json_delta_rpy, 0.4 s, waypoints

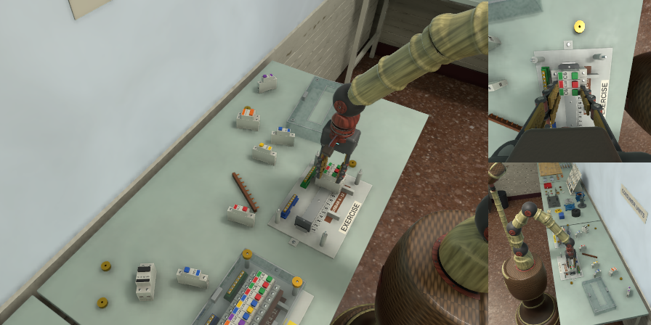R 411 -180 80, 1 0 -100, -98 21 -1, 43. Base. Camera 390 632 975, 23 -63 -74, -94 -34 0

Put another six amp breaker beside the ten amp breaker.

{"arm": {"position": {"x": -2.2, "y": 1.3, "z": -20.4}, "rotation": {"roll": -0.1, "pitch": -0.1, "yaw": 0.0}, "grip": 0.25}, "base": {"forward": -0.1, "left": -0.1, "turn_left": 0.0}}
